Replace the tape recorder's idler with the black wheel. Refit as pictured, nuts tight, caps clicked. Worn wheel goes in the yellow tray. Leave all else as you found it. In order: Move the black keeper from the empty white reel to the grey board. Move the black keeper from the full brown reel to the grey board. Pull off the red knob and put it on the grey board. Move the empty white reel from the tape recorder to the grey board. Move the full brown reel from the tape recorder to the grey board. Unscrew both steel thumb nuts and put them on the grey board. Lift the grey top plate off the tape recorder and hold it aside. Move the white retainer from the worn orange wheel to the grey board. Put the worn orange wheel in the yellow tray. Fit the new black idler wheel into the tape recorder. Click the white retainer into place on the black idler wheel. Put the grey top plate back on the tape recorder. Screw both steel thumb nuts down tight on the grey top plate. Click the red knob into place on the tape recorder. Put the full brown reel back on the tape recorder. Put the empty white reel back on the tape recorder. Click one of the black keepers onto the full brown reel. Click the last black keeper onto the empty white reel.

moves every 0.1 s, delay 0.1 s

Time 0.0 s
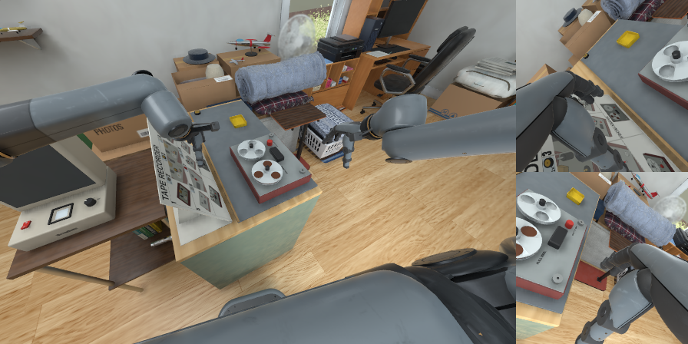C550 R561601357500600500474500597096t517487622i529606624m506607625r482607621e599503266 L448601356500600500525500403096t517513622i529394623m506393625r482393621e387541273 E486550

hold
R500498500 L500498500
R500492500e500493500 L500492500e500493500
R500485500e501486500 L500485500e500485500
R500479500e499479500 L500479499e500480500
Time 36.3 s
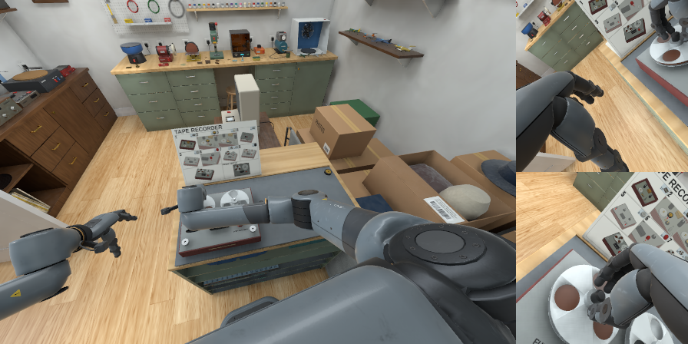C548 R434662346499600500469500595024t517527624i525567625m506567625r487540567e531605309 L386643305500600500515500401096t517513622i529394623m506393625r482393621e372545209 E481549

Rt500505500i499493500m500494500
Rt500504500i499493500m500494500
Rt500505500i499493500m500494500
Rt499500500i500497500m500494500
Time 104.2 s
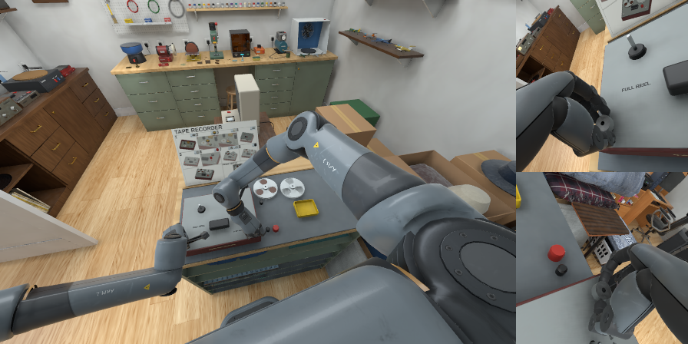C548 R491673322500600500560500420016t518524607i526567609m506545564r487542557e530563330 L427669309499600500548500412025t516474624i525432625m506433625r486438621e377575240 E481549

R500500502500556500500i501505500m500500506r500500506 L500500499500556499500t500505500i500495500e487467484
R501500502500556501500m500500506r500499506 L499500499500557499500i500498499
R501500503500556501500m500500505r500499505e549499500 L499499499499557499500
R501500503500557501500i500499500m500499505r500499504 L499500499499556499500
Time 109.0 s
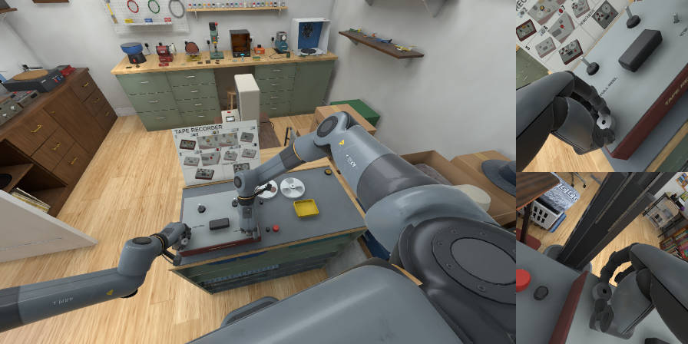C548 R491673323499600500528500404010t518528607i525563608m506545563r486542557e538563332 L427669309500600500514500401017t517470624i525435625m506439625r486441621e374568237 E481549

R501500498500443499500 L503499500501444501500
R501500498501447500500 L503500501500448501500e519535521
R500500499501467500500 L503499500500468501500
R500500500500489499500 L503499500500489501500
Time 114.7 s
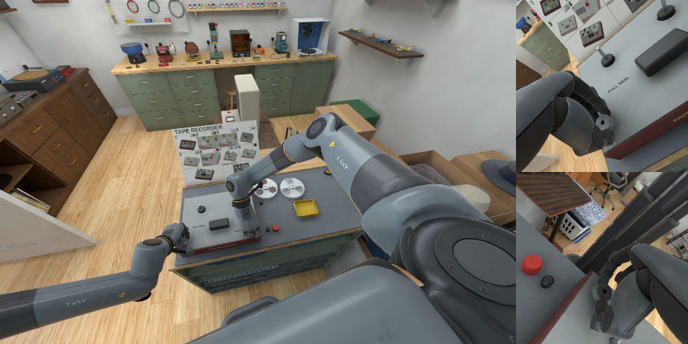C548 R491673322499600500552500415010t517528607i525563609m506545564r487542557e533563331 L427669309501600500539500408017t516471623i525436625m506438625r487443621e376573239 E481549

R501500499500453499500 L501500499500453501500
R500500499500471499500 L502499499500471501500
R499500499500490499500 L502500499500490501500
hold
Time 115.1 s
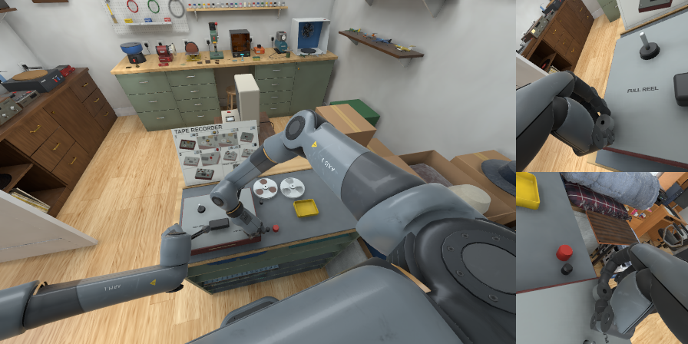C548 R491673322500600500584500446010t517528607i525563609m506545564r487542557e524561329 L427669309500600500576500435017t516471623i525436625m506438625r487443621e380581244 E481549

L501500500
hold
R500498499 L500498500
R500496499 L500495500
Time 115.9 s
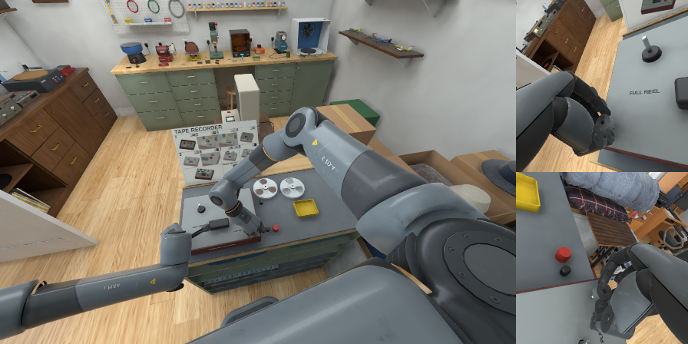C548 R491670322500600500584499446010t517528607i525563609m506545564r487542557e525559329 L427666309500600500575500434017t516471623i525436625m506438625r487443621e380580244 E481549

hold
hold
hold
R504492500500505500500t502508497i499490495 L503494501500501500500t503484496i499512496m500504498
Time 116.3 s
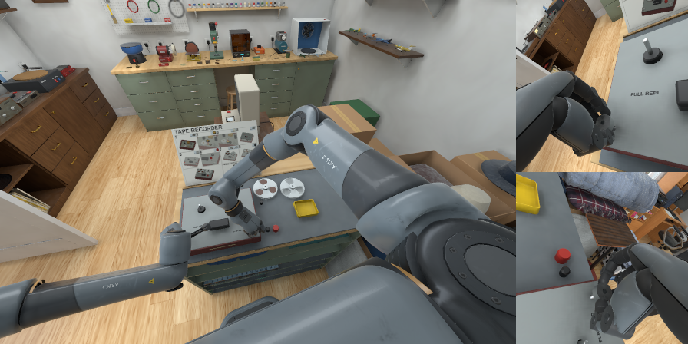C548 R491669322500600500584499446010t517528607i525563609m506545564r487542557e525558329 L427665309500600500575500434017t516471623i525436625m506438625r487443621e380580244 E481549

R510485502500512500500t503510496i499488494e516485505 L507488503500503500500t504480494i499514495m500506498
R520485505500524501500r500501499 L517485507500508500500
R530489507500536500500t503512495i499487494 L527486511500513500500t503480494i499515495r500501500
R535493508500542500500 L534487515500516500500e507497519
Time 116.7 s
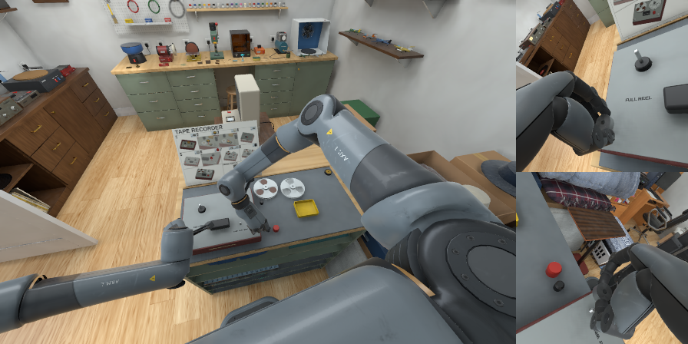C548 R499664324500600500560500420009t517528607i525562609m506545564r486543557e539553333 L435660312500600500567500426016t517470623i525437625m506438625r487443621e381579247 E481549

R536496509500544500500 L537489517500518500500e510498522
R536498509499544500500e564501493 L538492517500519500500e511499522
R535499508499544501500e565503487 L538493516500520500500e513500522
R535501507500544500500e561500481 L538494516500520500500t503482495i499513496m500505498e514500522
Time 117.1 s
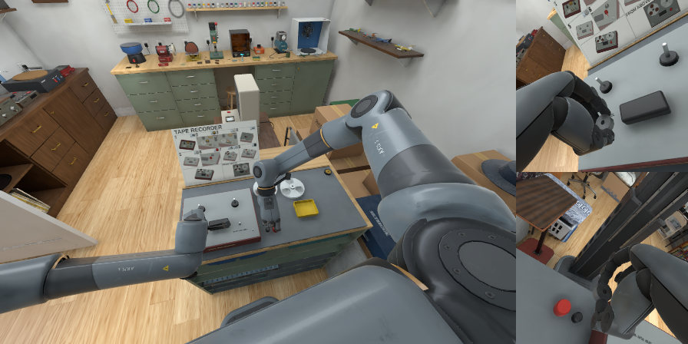C548 R514662328500600500497500400009t517528607i525562609m506545564r486543556e566552330 L451656319499600500543500410016t516470623i525437625m506438625r487444621e385578257 E481549

R535501508500544500500e555497477 L538496516500519499500t504480494i499515495e515500521
R535502508500543501500e551496474 L539498516500519499500e516499521
R535503508500543501500 L538499517501519499500e518499521
R535505508500544500500 L538501517501519500500e519499521
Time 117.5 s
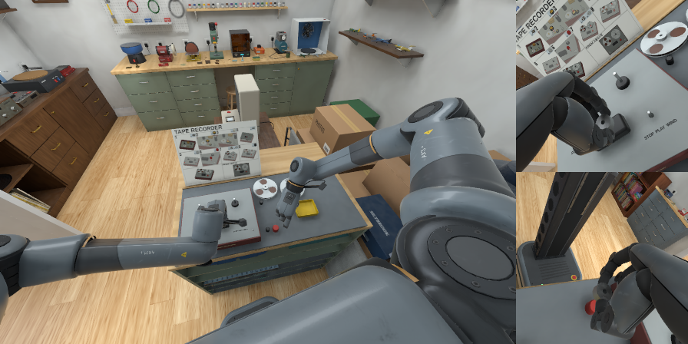C548 R530664332500600499435499424009t517529607i525562609m506545564r486543556e588551319 L468655327500600500515500401016t517470623i525436625m506438625r487444621e393578267 E481549

R535505508500544500500 L538502516500519500500e520499520
R534505507501543500500 L538504516500519499500e521500519
R534507507501543500500 L537506516500519499500e523500518
R534508508501544501500 L537509516500519499500e525501517
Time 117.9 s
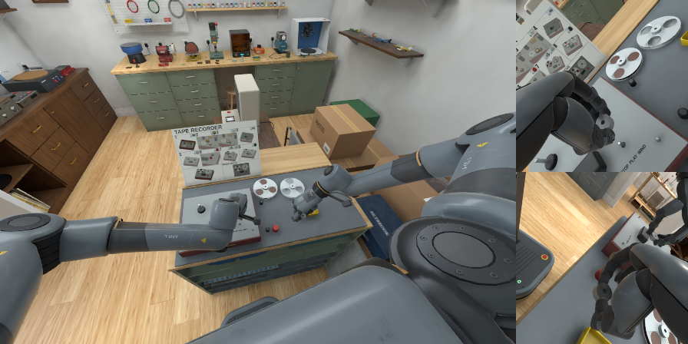C548 R545666336500600499402500481009t517529607i525562609m506545564r486543556e603549305 L485657335499600500485499401016t517470623i525436625m506438625r487444621e402578276 E481549

R533508508501541501500 L534510515501518499500e525502515
R525507505501530500500 L524510510501513499500
R514505503501518499500 L513507506500507499500
R507503502501512500500 L508505504500504500500
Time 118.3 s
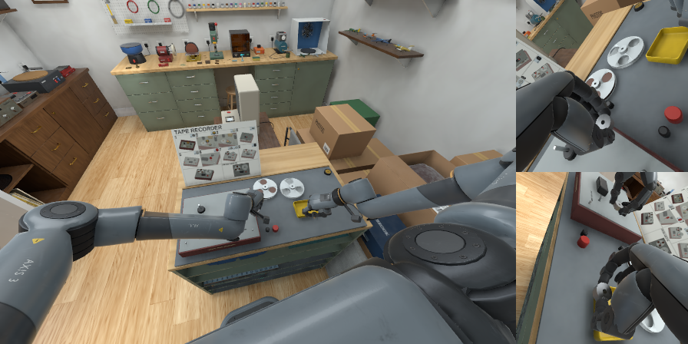C548 R556669339500600499404500529009t517529607i525562609m506545564r486543556e610549295 L496661340500600500466500406016t517470623i525436625m506438625r487444621e411578281 E481549

R506502502501511500500 L507505504500504500500
R508503502501511500500 L509506504500505499500
R509503502500511500500 L509506504500504500500
R509503503500512500500 L509505503500504500500
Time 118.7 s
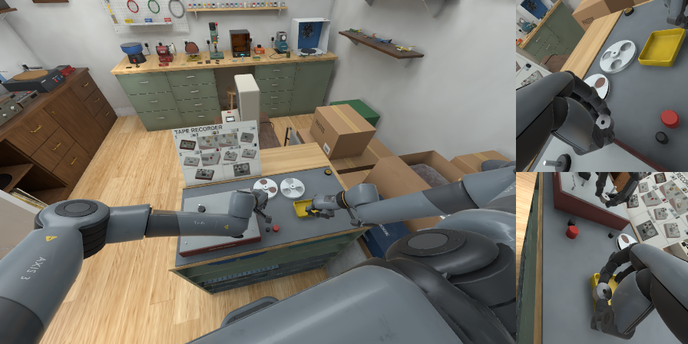C548 R560671340499600500411499545009t517529607i525562609m506545564r486543556e613550291 L500664342500600500459500409016t517470623i525436625m506438625r487444621e415579283 E481549

R506504502500511500500 L507505503501504500500
R506504500500509500500 L505506502501503500500
R506502502501508500500 L505506502500502500500
R508502503501509499500 L505506502500502499500
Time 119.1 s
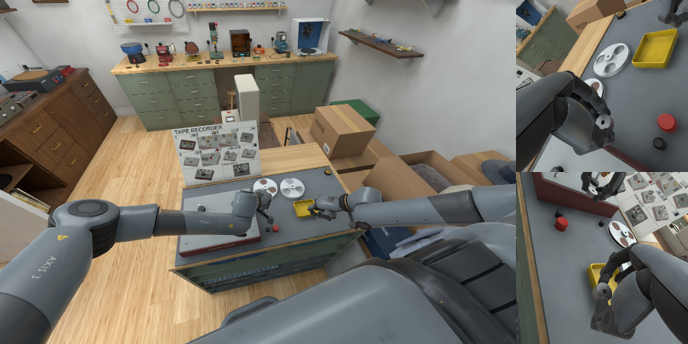C548 R563672340499600500418499557009t517529607i525562609m506545564r486543556e617556282 L503667343500600500455500411016t517470623i525436625m506438625r487444621e418581284 E481549

R509502503500509499500 L505506502500503499500
R509502503500509500500t504512496i499487493 L504506501500503500500
R507502503501509500500 L504505502500502500500
R507503502501509500500 L505505502500502500500
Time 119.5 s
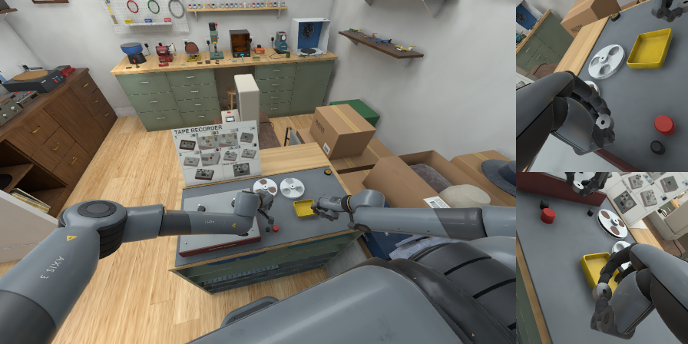C548 R566673341499600500427500568009t517528607i525562609m506545564r486543556e619563272 L505669344500600500452500413016t517470623i525436625m506438625r487444621e420582284 E481549

R507503501500508500500 L505505502500502500500
R506503501500508500500 L505506502500502500500
R510507503500513500500e498526475 L505511502500503500500e509503502
R520518506500526500500e490549457 L507521503500504500500e515509500
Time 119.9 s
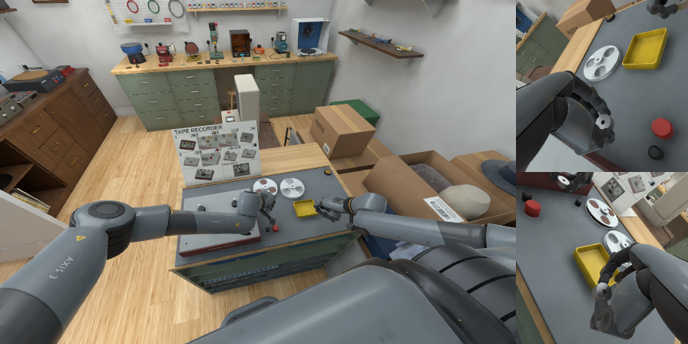C548 R570675342499600500438500579009t517528607i525562609m506545564r486543556e619571263 L507673345500600500448500414016t517470623i525436625m506438625r487444621e424583284 E481549

R525525506501532499500e480561452 L508526503501504500500t502480494e518515497
R520526502501523499500e477550467 L505523501
R509522500500512500500 L501517500
R501516501 L499511500t503482494i499514495
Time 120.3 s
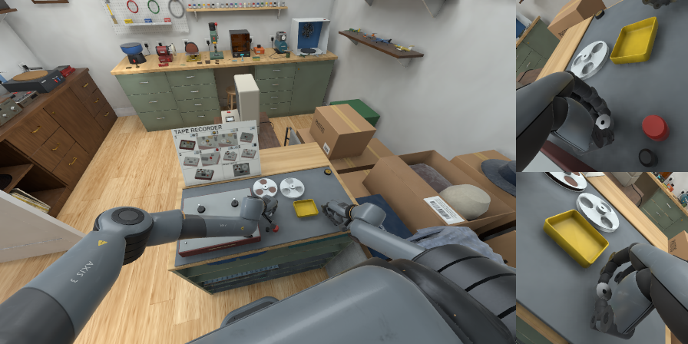C548 R578686344499600500469500595009t517528607i525562609m506545564r486543556e612591250 L509683346500600500445500416016t516470623i525437625m506438625r487444621e430589283 E481549

R498510501 L499507500t503487496i499511496m500504498
L499504501500500500500
R500501500 Lt503485496i499511497
Lt503482495i499512496
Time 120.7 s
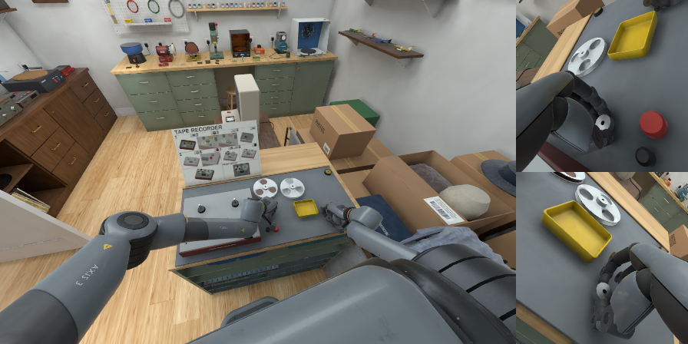C548 R578688345499600500470500595009t517528607i525562609m506545564r486543556e611594250 L509685346500600500445500416017t516471623i525437625m506438624r487444621e431591283 E481549

Lt503480494i499513496m500505498
Rt502507497i499492496 Lt502488497i499508498m500503499
Rt501501500i500498500 L499501500t500498500i500501500m500501500
R500500500t500499500i500501500 Lt500501500i500499500m500499500r500499500
Rt500498500i500501500 L500501500t500502500i500498500m500498500r500498500
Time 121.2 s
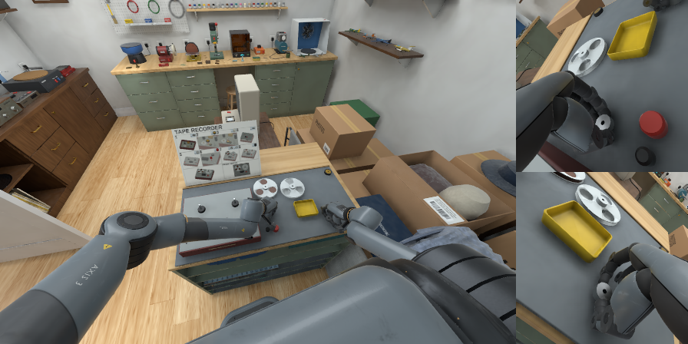C548 R578688345499600500470500595010t517528608i525563609m506545564r486543556e611594250 L509684346500600500445500416018t516472624i525436625m506438625r487444621e431591283 E481549

Rt500498499i500501499 Lt500502500i500498500m500498500r500497500
Rt500497500i500502500 Lt500503500i500497500m500497500r500497500
Rt500493501i501508500m500499503r500499503 Lt501508500i501491500m500492500r499489500
Rt501493500i501508500m500500506r500498506 Lt501515500i502484500m500487500r499483500
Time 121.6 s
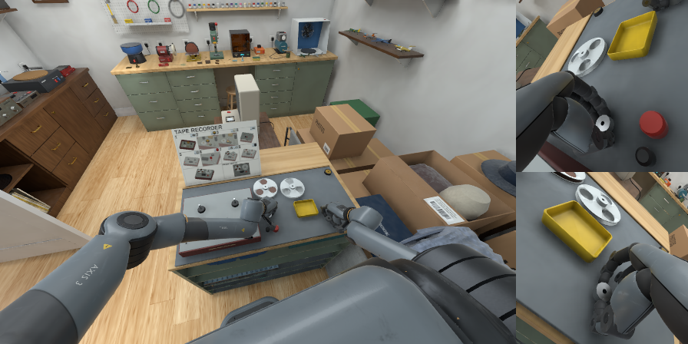C548 R578688344499600500470500595014t517525607i526565609m506545564r486543556e611594249 L509684346500600500445500416022t516473623i525435625m506435625r486441621e431590282 E481549

R500497500t500497500i500505500m500500506r500497507 L499498499t502518499i502480499m500486500r499486500
R500492500t500501500m500500506r500498506 L500491500t501516499i502483499r499487500
R500486500t500502500m500500505r500499505 L499482501t500504500i501494500
R499480500m500499504r500500503 L497475499500499500500t500498501i500503501
